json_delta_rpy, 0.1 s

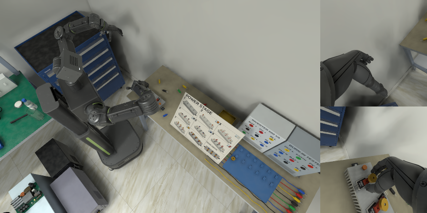R 427 -30 70, -1 -2 -100, 71 70 -2, 34, tips 13 16 105, 18 63 105, 4 63 105, -11 63 102, -24 65 92. L 448 331 313, 0 0 -100, -100 0 0, 81, tips 13 10 103, 18 -89 104, 3 -90 105, -11 -90 102, -24 -88 86. Base. Camera 183 -784 1211, 21 42 -88, 83 -55 -7

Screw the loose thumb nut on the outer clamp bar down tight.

{"right": {"position": {"x": 1.0, "y": -0.4, "z": 0.6}, "rotation": {"roll": 0.0, "pitch": -0.3, "yaw": 5.2}}, "left": {"position": {"x": -0.1, "y": -0.4, "z": 0.2}}}
